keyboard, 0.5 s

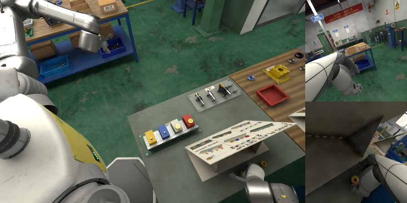R 390 870 105, 0 100 0, 68 0 73, 22, tips 15 31 134, 26 68 136, 6 70 135, -11 44 65. L -304 520 712, 14 93 35, 48 24 -84, 33, tips 15 -26 134, 26 -75 135, 7 -75 135, -11 -43 71. Base. Camera 880, -7 84 54, 100 9 0

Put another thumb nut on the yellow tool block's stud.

R> a3 r60 s13 x15 ring 0 1 -3
